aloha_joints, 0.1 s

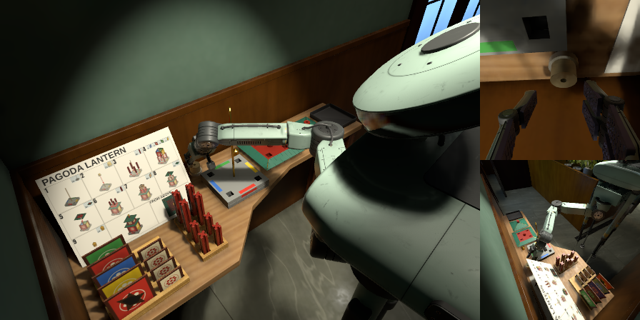R joints 57 86 -90 102 55 -72 62, 871 -83 90, 57 -13 -81, 21 98 -1, 58. Torso joints 602. Base. Camera 56 422 889, 56 -50 -66, -69 -73 -4
[0.994, 1.508, -1.572, 1.781, 0.964, -1.260, 1.078, 0.48, 0.602, 0.000, 0.000, 0.000]

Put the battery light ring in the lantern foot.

[0.989, 1.505, -1.594, 1.774, 0.946, -1.234, 1.094, 0.48, 0.602, 0.000, 0.000, 0.000]
